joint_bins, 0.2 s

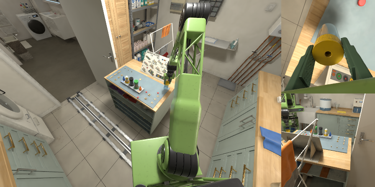R joints 18 51 110 0 19 -14, 787 -234 962, 0 0 -100, 6 100 0, 50. Torso joints 842. Base. Head -8 50. Camera 16 183 1759, 64 -9 -77, -14 -99 0

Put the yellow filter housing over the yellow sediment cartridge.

122 118 127 129 139 105 99 128 128 128 128 128 128
